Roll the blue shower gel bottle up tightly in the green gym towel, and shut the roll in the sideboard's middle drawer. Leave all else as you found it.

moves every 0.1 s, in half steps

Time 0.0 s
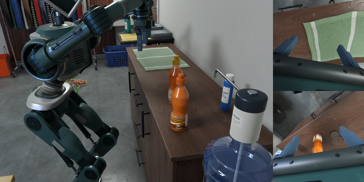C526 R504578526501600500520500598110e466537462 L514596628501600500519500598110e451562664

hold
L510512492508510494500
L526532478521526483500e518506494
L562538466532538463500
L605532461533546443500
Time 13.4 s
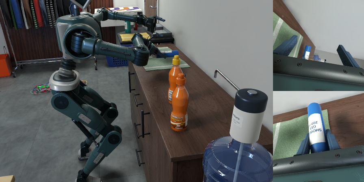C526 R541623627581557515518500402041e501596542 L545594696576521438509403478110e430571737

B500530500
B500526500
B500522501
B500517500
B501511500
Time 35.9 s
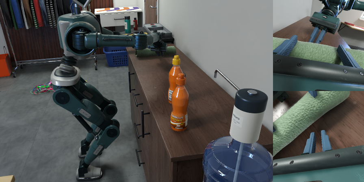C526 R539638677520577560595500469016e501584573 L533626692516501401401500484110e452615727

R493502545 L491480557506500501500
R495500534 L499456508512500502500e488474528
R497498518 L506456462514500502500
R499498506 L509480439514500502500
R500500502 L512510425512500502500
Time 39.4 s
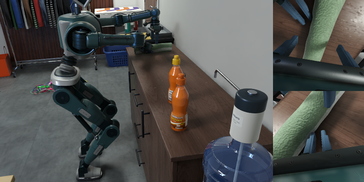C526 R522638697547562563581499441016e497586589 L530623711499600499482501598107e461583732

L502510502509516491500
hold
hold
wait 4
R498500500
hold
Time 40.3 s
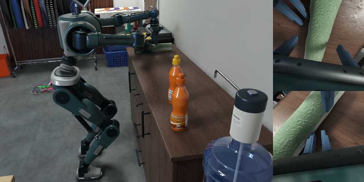C526 R522638697547562563581499441016e497586589 L530624711501600500484500599107e460584733

hold
hold
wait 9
R500500500500500500518 L498550500500498502494
L498594500
L498588500500500502494
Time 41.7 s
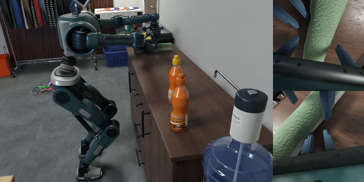C526 R522638697547562563581499441031e497586589 L530634711499600500483500599101e459588733

R496496497 L500548500500500500494e496512501
R483478479496494501500 L500520500500500498494
R472460457491488503500 L500506502500500500494
R478452430480486499500 L500500500500500500494
R486456407471484491500e514418437 L500498498500500500494
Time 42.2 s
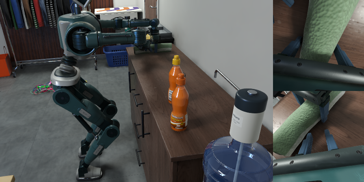C526 R518631688543566561584496446034e500579581 L530640711499600500484500599086e459590733

R493466390464484486500e509414431 L500494500500500500494
R494476378462486486500 L500480500500500500494
R493480373463488488500 L502446500500500500494
R489488371463488490500 L500422500500502500494
R489488373465486491500e486446419 L495414495500514500494
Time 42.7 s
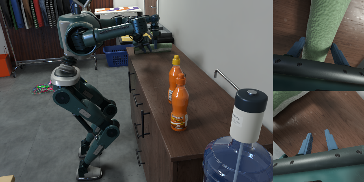C526 R516624658544578544588471463034e500561562 L530630711500600500484500599071e459586733

R487488373467486491500e478444418 L484426487500528500494
R487488373469486493500e473452415 L473448478500552500494
R487486373469486493500e467460412 L464468470498574500494
R487484373469486493500e461466411 L457480467498586500494
R487482375468486495500e455470410 L455484465500590502494
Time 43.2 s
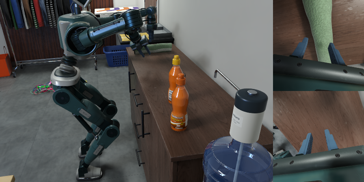C526 R512621625546584527589456485034e493549539 L523618705500600500535500594057e457581736

R489480375468484495500e448476407 L453484462500592502494e484486514
R489480373468484497500e441484410 L453484462500592502495e484476514
R487480373468484499500e433492407 L453484464498592500500e484482512
R486480382470484499500e432500417 L455484463498592500500e489490508
R491488426480490499500 L455484463498592502500e493490507
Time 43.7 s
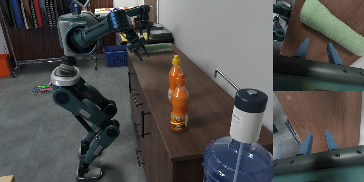C526 R509616595546588512588453508034e477546515 L512614696500600500590500544048e453578739

R496496471 L455484463500592502500e491476505
L455486465500592502500e491478507
L455484465498592500500
L455482463498592500500e495490503
L457486465500584502500e495480503
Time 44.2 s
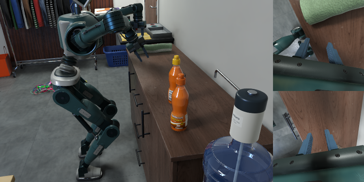C526 R508615589546588508587453513034e475546513 L498609685500600500589500454048e451574740

L473492478500554502500e500482498
L491496493
hold
hold
L524508518500460500540
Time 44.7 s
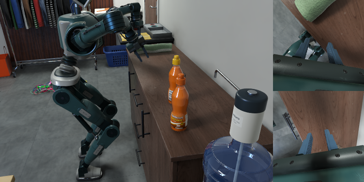C526 R508615589546588508587453513034e475546513 L495608682500600500575500434048e451571740

L545516533500422500540
L556520543500404500540
L556518543502402500540
L554518541502402500540e507498495
L554518541502404498500
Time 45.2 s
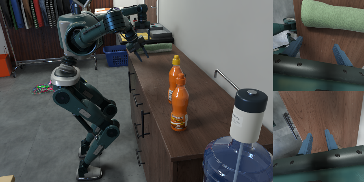C526 R508615589546588508587453513034e475546513 L508612692499600500600501509088e452573740

L556518543500404498500
L556518543500404498500
L554518541502404500500
L554518541502404500500e519498485
L551522538502404498500
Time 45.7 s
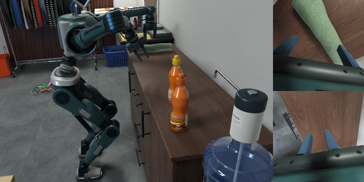C526 R508615589546588508587453513034e475546513 L523617704499600500556501583110e456574736

L547522536500404498500
R500500500 L533530525500408500500
L520532515502416500500
L509522505502448498500
L502508500500480498500
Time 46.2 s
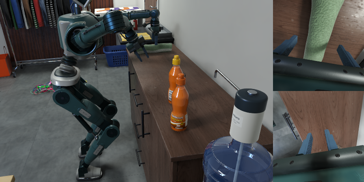C526 R508615589546588508587453513034e475546513 L531624709500600500485500599110e460576734

hold
L500500500
L500508500500500500493
L500550500
L500592500500502500500e500532500
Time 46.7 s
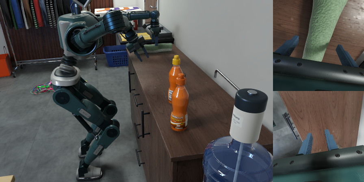C526 R508615589546588508587453513034e475546513 L531628709500600500483500599103e459578734

L500586500500502500493
L500548500
L500516498500500500493
hold
L500500500500500500493
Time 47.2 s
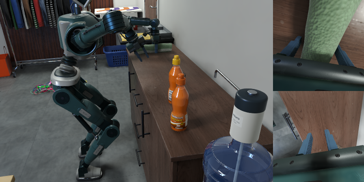C526 R508615589546588508587453513034e475546512 L531640709500600500484500599089e460583733

hold
L500500500500500500493
L500500500
L500500500500500500493
hold
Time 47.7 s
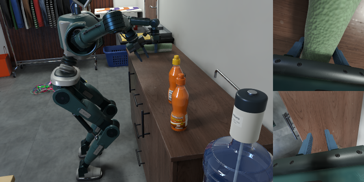C526 R508615589546588508587453513034e475546513 L531640709500600500484500599068e459583734

L500500500500500500493
hold
L500500500500500500493
hold
L500498498500500500493
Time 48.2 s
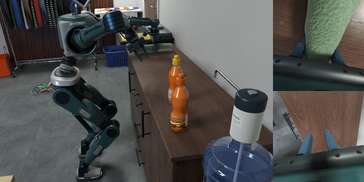C526 R508615589546588508587453513034e475546513 L531640709500600500484500599058e459583734

hold
L500500500
hold
L500500500500500500493
L500500500500500500504
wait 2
L500476500
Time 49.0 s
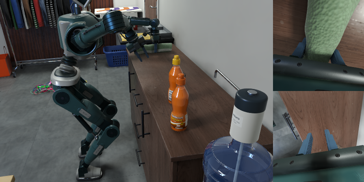C526 R508615589546588508587453513034e475546513 L530640709500600500484500599056e459583734

L500438500
L498412498500506500500
L495410495500512500500
L484428487500532500500
L471450479500558500500e488476510
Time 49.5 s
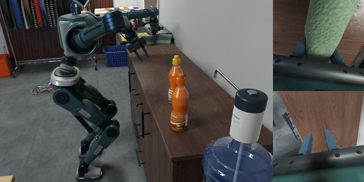C526 R509615589546588508587453513034e475546513 L528621708501600500501500600056e459576734

L460466470500578502500e479482515
L455476467500590502500e484490514
L451482464500594502500e479494515
L451482464498596502500
L451482464498596502500
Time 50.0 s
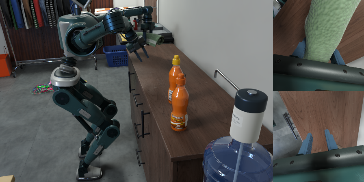C526 R508615589546588508587453513034e474547512 L516615699500600500574500567056e454573738

L453480464500596500500
L451482464500596500500
L451482464500596502500e491494507
L451482464500596502500e491490507
L451482464500596502500e493492505
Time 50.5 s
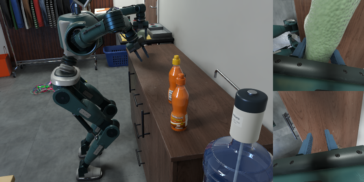C526 R509615589546588508587453513034e475546513 L503611689500600500599500487056e451572741

L453482464500596500500e495498503
L453482464500596500500e498498502
L464486472500574502500e502496498
L484492487500536502500
hold
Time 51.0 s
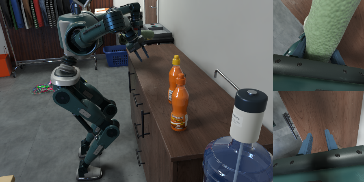C526 R509615589546588508587453513034e475546513 L495608683500600500575500433056e450571741

hold
hold
hold
hold
hold
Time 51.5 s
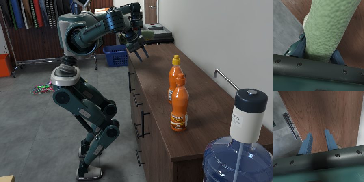C526 R508615589546588508587453513034e475546513 L495608683500600500575500434056e450571741

hold
hold
hold
hold
hold
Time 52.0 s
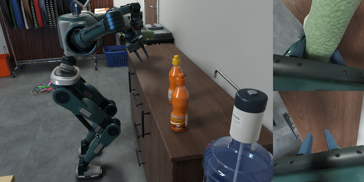C526 R508615589546588508587453513034e475546513 L495608683500600500575500434056e450571741

hold
B498498500
B494495500
B489490500
B483485500
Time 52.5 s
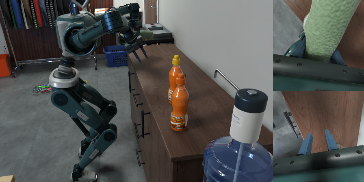C526 R506615586546588507587453513034e473546510 L492608680500600500575500434056e448571738

B477480500
B472476500
B468472500
B465469500
B462466500
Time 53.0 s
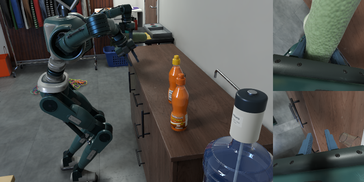C526 R492615569546588507587453513034e460546495 L478608663500600500575500434056e436571723

B460465500
B458463500
B456462500
B456462500
B457462500
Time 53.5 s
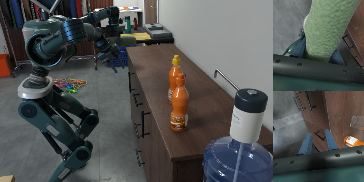C526 R472615546546588508587453513034e441546472 L459608640500600500575500434056e416571700

B458463500
B460465501
B462467501
B465470500
L500498500 B469473500
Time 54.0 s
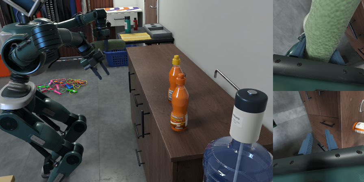C526 R455615525546588508587453513034e423546451 L441608619500600500575500434056e398571679

B474477500
B479481500
B484486500
B489491500
B495496500
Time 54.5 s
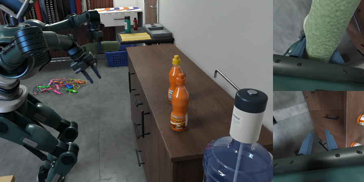C526 R447615516546588508587453513034e414546440 L433608610500600500575500434056e389571668

hold
hold
hold
hold
R500508500e500508500 L500506500e500506500
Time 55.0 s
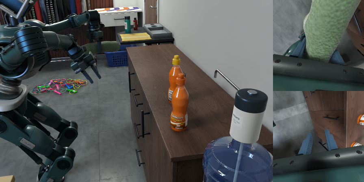C526 R447615516546588508587453513034e414546440 L433608610500600500575500434056e389571668

R500518500e500518500 L500516500e500516500
R500528500e500528500 L500526500e500528500
R500534500e500536500 L500532500e500536500
R500544500e500542500 L500542500e500542500
R500552500e502548500 L500550500e500548500
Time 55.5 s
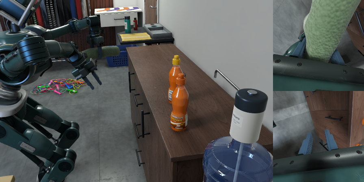C526 R448624516546588508587453513034e414554440 L434618610500600500575500434056e389579668

R500556500e504550501 L500554500e500550500
R500550500e502548500 L500548500e500546500
R498546500e500546500 L498546500e500544500
R498544500e500546500 L498542500e500544500
R500540500e498542500 L500538500e500542500
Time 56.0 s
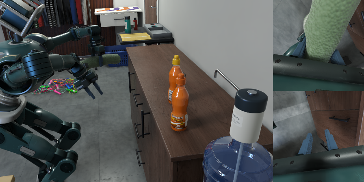C526 R447637516546588508587453513034e415567440 L433631610500600500575500434056e389592668

R500544500e500544500 L500542500e500544500
R500544500e500544500 L500542500e502544500
R500544500e500544500 L500542500e500544500
R500544500e500544500 L500542500e500542500
R500542500e500544500 L500540498e500542498
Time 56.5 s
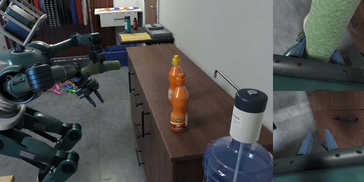C526 R447649516546588508587453513034e415578440 L433642610500600500575500434056e389604668

R500542500e500544500 L500540500e502542498
R500542500e500542500 L500540500e500542500
R500542500e500542500 L500542500e500542500
R500542500e498542500 L500540500e500542500
R500544500e500544500 L500542500e500544500
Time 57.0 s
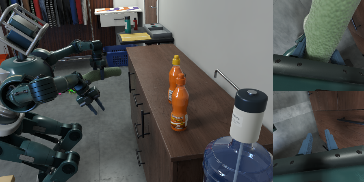C526 R447660516546588508587453513034e414590440 L433654610500600500575500434056e389615668

R500544500e500544500 L500542500e500544500
R500544500e500544500 L500542500e500542500
R500544500e500544500 L500542500e500542500
R500542500e498544498 L500540500e500542500
R500534500e496540497 L500532500e502540498
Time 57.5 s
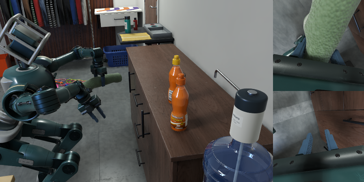C526 R447672516546588508587453513034e414602440 L433665610500600500575500434056e389627668

R500524500e494532497 L500522500e502530498
R500514500 L500512500e502518498
hold
hold
hold
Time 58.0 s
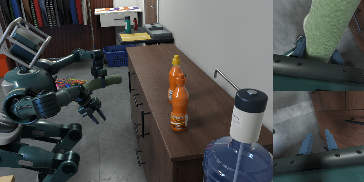C526 R448674516546588508587453513034e414605440 L433668610500600500575500434056e389631668

hold
hold
R517528533
R534558568
R541574587
R541572587
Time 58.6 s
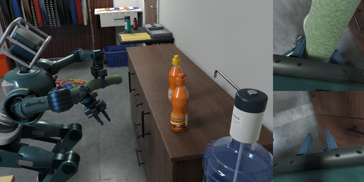C526 R452682526546588507587453513034e426607454 L433668610500600500575500434056e389631668

R543570588
R543570586e549538601
R541572585
R541572585
R543572586500500498500
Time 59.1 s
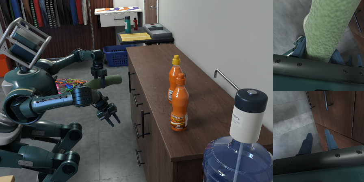C526 R463701548546589507588454513034e438619480 L433668610500600500575500434056e389631668

R544570584
R547568574
R553566565
R558564554
R562564544500498500500
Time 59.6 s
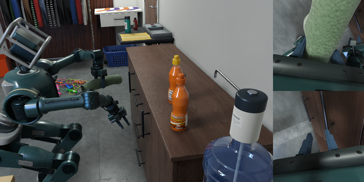C526 R477721569546588507587453513034e440635501 L433668610500600500575500434056e389631668

R566560530
R566554520
R545534509
hold
hold
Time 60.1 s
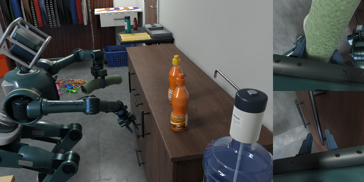C526 R489731574546589507587454514034e438647509 L433668610500600500575500434056e389631668

hold
hold
hold
R514522502
R527546506
R529556507
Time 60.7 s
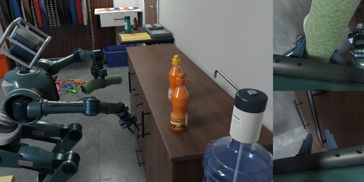C526 R491734574546588507587453514034e437651512 L433668610500600500575500434056e389631668

R526546504
R518532503
R510518502
hold
hold
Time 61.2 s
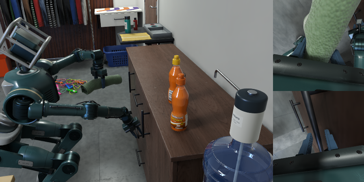C526 R496743575546588507587453514034e433659517 L433668610500600500575500434056e389631668

R502500500500500500494
hold
hold
R500500500500500500494
hold
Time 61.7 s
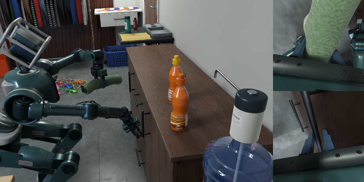C526 R496743575546588507587453514022e433659517 L433668610500600500575500434056e389631668

R500500500500500500494
hold
R498500500500500500494
hold
R500500500500500500496
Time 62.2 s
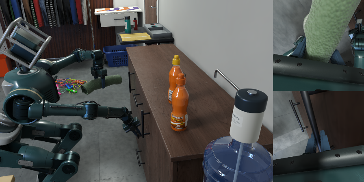C526 R496743575546588507587453514012e433659517 L433668610500600500575500434056e389631668

hold
hold
R496500499
R478500497
R453500493 L500496498
R417500487e524458463 L505496495500498500500
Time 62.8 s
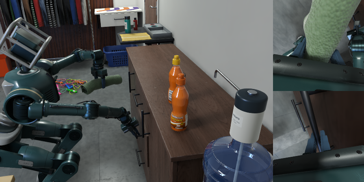C526 R492743575547588508587452514012e434657515 L434668610499600500575500434056e389631668

R393500483 L514496486500490500500
R379502481e517474456 L535496467502476498500
R375502481e512494461 L558496450502462498500
R374502480e507500469 L570502438500454498500
R374502480 L574510439500452498500
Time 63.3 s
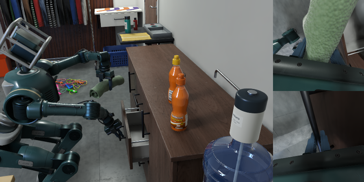C526 R464743570548588508587452514011e438651505 L447668599500600500591500459056e400630659

R374502480 L572524438500454498500
R377502481 L570538440500454498500
R395502484 L568544442500454498500
R417502489 L568548442500456498500
R448502494 L567550444500456498500e542514424
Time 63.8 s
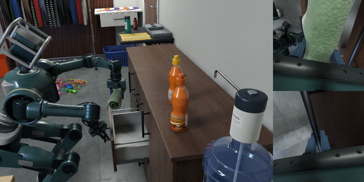C526 R442743567547588508587452514011e438653504 L465679583500600500600500499056e414633641

L563548447502458498500e534512426
R480502499500500502500 L540528466500472498500e520506452
Re499500506
hold
R482502499
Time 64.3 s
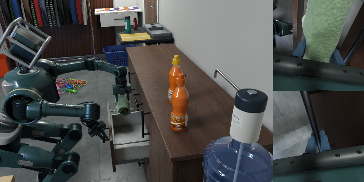C526 R442743567548588507586452514011e438653505 L472684577501600500599499515056e419634631

hold
hold
L500498500
hold
hold
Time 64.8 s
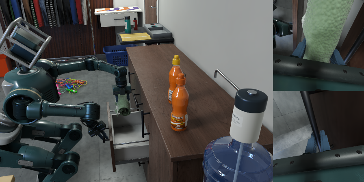C526 R442743567548588507586452514011e438653505 L472684578501600500599499515056e419634631

hold
hold
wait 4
L500498500500498502500
hold
hold
